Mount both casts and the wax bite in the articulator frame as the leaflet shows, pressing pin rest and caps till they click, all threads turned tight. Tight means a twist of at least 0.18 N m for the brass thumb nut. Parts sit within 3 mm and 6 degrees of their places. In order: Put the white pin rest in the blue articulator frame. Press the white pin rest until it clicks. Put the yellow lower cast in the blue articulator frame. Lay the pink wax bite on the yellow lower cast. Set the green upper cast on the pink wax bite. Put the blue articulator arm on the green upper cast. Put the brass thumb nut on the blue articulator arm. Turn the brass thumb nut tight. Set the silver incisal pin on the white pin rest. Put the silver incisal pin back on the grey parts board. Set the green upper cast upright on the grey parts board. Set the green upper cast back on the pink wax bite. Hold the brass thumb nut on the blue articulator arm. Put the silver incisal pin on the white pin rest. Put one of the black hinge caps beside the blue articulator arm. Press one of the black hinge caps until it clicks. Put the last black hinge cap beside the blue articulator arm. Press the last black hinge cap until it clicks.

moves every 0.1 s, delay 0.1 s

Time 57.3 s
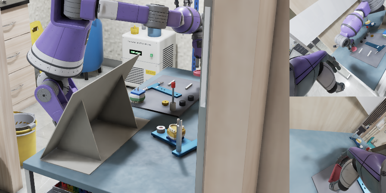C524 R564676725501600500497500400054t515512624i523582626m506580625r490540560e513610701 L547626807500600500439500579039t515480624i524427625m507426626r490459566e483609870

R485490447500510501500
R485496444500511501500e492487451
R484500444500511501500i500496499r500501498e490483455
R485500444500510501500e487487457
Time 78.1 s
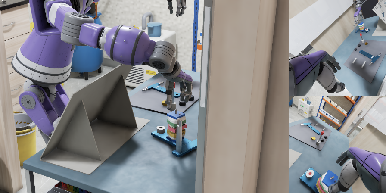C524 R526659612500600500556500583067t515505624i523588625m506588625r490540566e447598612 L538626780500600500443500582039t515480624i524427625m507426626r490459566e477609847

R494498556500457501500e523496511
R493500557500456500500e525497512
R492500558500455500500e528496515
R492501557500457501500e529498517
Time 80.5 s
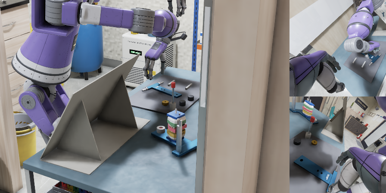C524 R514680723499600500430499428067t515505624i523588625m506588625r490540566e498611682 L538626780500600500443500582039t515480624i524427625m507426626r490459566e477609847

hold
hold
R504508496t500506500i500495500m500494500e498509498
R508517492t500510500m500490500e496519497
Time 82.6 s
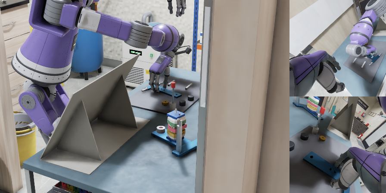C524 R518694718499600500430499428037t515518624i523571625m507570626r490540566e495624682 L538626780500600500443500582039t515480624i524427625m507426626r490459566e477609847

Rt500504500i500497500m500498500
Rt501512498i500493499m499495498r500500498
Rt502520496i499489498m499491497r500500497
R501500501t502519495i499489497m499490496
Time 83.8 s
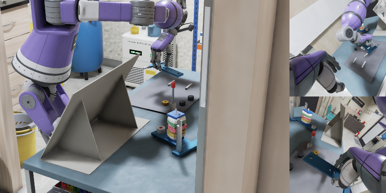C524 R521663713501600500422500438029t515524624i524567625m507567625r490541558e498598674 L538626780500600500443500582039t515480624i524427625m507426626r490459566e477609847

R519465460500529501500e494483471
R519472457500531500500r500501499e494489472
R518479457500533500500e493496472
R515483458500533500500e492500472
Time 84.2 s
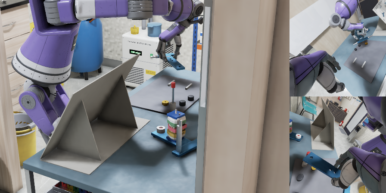C524 R528651696500600500403500477029t515524624i524567625m507567625r490542557e495593663 L538626780500600500443500582039t515480624i524427625m507426626r490459566e477609847

R512489460500533500500
R510492461499533500500
R508495461499533500500
R507496462500532500500
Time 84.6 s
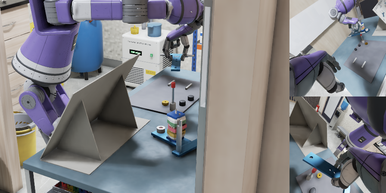C524 R532647680500600500403500523029t515524624i524567625m507567625r490542556e491594652 L538626780500600500443500582039t515480624i524427625m507426626r490459566e477609847

R506498462500532500500e487500474
R506498463500532500500e486499475
R506499463500533500500e485500475
R505499463500532499500
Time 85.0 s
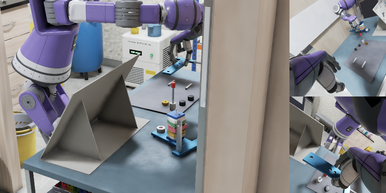C524 R535647664500600500423500564029t515524624i524567625m507567625r490542556e485595642 L538626780500600500443500582039t515480624i524427625m507426626r490459566e477609847

R503499462500532499500
R502499461500532500500
R501500460500533500500
R501500460500533500500e477500476
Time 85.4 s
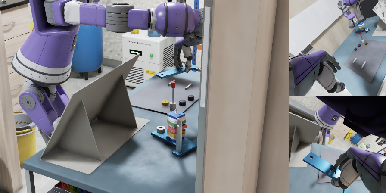C524 R535647648500600500460500591029t515524624i524567625m507567625r490542556e477596631 L538626780500600500443500582039t515480624i524427625m507426626r490459566e477609847

R499500460500532500500e476499476
R497500459500532500500e474500476
R495502459500532500500e472500476
R495500456500533500500
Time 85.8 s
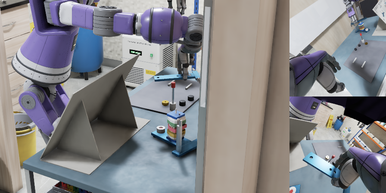C524 R534647634499600500498500600029t515524624i524567625m507567625r490542556e470596624 L538626780500600500443500582039t515480624i524427625m507426626r490459566e477609847

R495502456500533500500
R495502457500532500500
R494502457500532500500
R494505459500531500500
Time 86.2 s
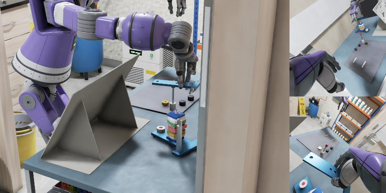C524 R532648614499600501548500587029t515524624i524567625m507567625r490542556e455597615 L538626780500600500443500582039t515480624i524427625m507426626r490459566e477609847

R495517464500527500500
R496529470500522500500e486508493
R498532483500512500500
R500526494
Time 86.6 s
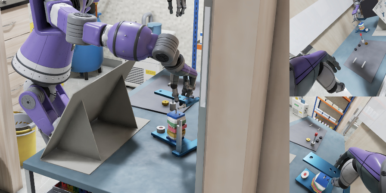C524 R530658602499600502573500569029t515524624i524567625m507567625r490542556e449600612 L538626780500600500443500582039t515480624i524427625m507426626r490459566e477609847

R501514500
hold
hold
hold
R500499500500501500500
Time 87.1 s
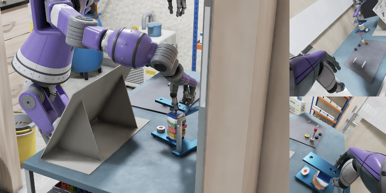C524 R530661602499600501573500568029t515524624i524567625m507567625r490542556e450601612 L538626780500600500443500582039t515480624i524427625m507426626r490459566e477609847

hold
R500501500501501501500
R500503500502501502500
R500506500502501502500
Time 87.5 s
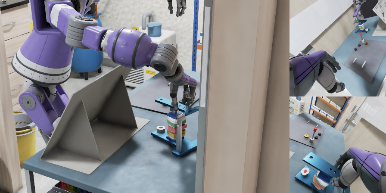C524 R530662602498600503574500567029t515524624i524567625m507567625r490542556e450602613 L538626780500600500443500582039t515480624i524427625m507426626r490459566e477609847

R500507500
R500509500500500501500
R500509500
R500509500t502520495m499490497r500501499
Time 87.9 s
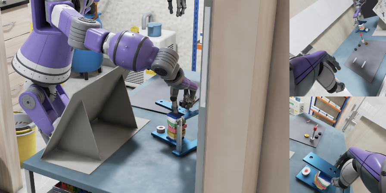C524 R530665602497600504574500567029t515524624i524567625m507567625r490542556e452603613 L538626780500600500443500582039t515480624i524427625m507426626r490459566e477609847

R500509500
hold
hold
hold
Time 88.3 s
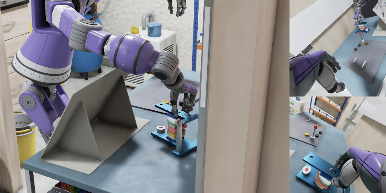C524 R530668602497600504574500567029t515524624i524567625m506567625r490543556e452605614 L538626780500600500443500582039t515480624i524427625m507426626r490459566e477609847

hold
R500501500t501510498i499495499m500495498
Rt500501500i500499500m500499500
Rt500499500i500501500m500501500
Rt500499500i500502500m500502500
Rt500499500i500503500m500502500
Rt500498500i500503500m500503500
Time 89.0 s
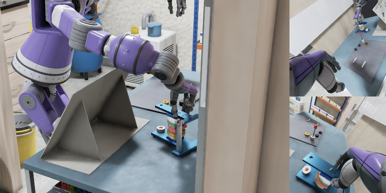C524 R530668602497600504574500567033t515521624i524569626m506570626r490543556e452605614 L538626780500600500443500582039t515480624i524427625m507426626r490459566e477609847

Rt500494500i500507500m500507500r500498504
Rt500496500m500506500r500497506
Rt500498500i500504500r500497507
Rt500501500r500499506
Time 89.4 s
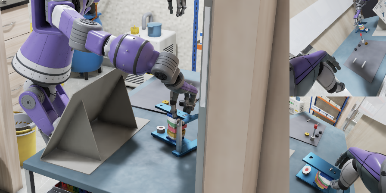C524 R530668602497600503574500567044t515517624i524576626m506576626r490540561e452605614 L538626780500600500443500582039t515480624i524427625m507426626r490459566e477609847

R500493500r500500504
R500481500r500500503
R499474510500491500500
R496478527501475499500e509490504
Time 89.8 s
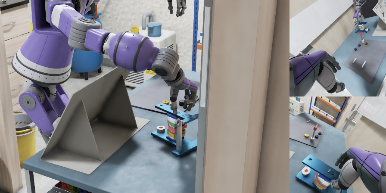C524 R530662603497600503571500570043t515518624i524576626m506576626r490540566e452602613 L538626780500600500443500582039t515480624i524427625m507426626r490459566e477609847

R494487541501462499500e518493508
R494494548501456499500
R493499549500454500500
R493500550500453500500
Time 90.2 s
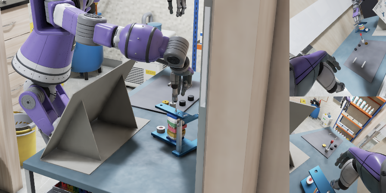C524 R528658621497600502521499598043t515518624i524576626m506576626r490540566e459601617 L538626780500600500443500582039t515480624i524427625m507426626r490459566e477609847

R493501550501453500500e527498519
R493501551501453500500
R493500550501454500500
R492501550501454500500
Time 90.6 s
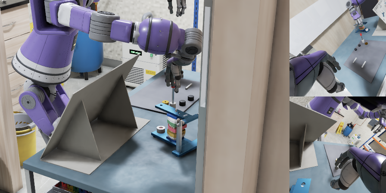C524 R525658641497600500457499590043t515518624i524576626m506576626r490540566e470600624 L538626780500600500443500582039t515480624i524427625m507426626r490459566e477609847

R492500550501454499500e526495523
R492500550501453499500
R493500549500454500500
R493501549500455500500
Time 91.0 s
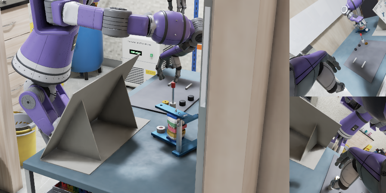C524 R522659662498600500410499544043t515518624i524576626m506576626r490540566e480599634 L538626780500600500443500582039t515480624i524427625m507426626r490459566e477609847

R493506548501455500500e522498531
R492515549501454499500e522500534
R494527541500461499500e519508532
R495539531500471500500e515517528
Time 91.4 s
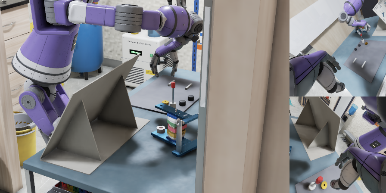C524 R520664681500600499401500484043t515518624i524576626m506576626r490540566e489599647 L538626780500600500443500582039t515480624i524427625m507426626r490459566e477609847

R497543518501483500500e509521519
R499535508
R500523502500498499500
R500510500500500500500
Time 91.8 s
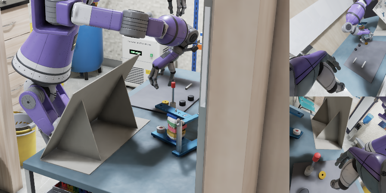C524 R519679686500600500405500469043t515518624i524576626m506576626r490540566e491607652 L538626780500600500443500582039t515480624i524427625m507426626r490459566e477609847

hold
hold
hold
R500500500e501495501
Re502490503
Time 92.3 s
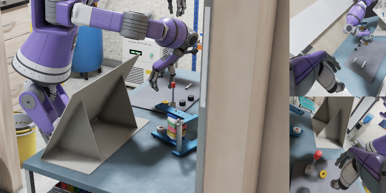C524 R519679686500600500405500469043t515518624i524576626m506576626r490540566e491607653 L538626780500600500443500582039t515480624i524427625m507426626r490459566e477609847

Re503486505
hold
hold
hold
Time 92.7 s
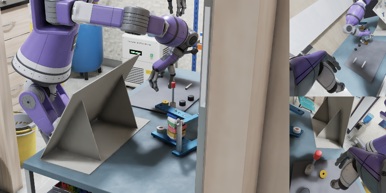C524 R519679686500600500405500469043t515518624i524576626m506576626r490540566e492603654 L538626780500600500443500582039t515480624i524427625m507426626r490459566e477609847

R501508495
R503516490
R504524486e500511500
R505526486e499511501
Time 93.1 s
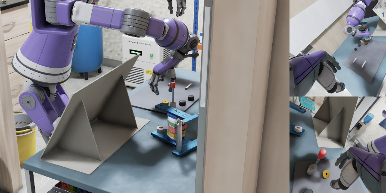C524 R520683683500600500405500469043t515518624i524576626m506576626r490540566e492605654 L538626780500600500443500582039t515480624i524427625m507426626r490459566e477609847

R504525489
R502518494
R500512498
hold
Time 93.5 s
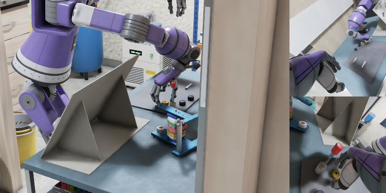C524 R521692679500600500405500469043t515518624i524576626m506576626r490540566e492610655 L538626780500600500443500582039t515480624i524427625m507426626r490459566e477609847

hold
R500500500
Rt500503500i500496500m500496500
Rt500508500i500491500m500491500
Rt500512500i500488500m500488500
